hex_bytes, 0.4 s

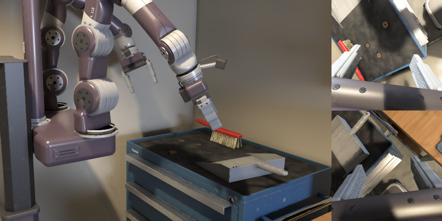R 134 228 1006, 50 85 15, 1 17 -99, 86. L -84 212 1494, 40 90 -19, -88 43 19, 94. Camera 1435, 0 21 98, 100 -2 0

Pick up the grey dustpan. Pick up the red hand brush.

B3B5B6ABA7CC9677901DF4695AC97C8767A8DE3000
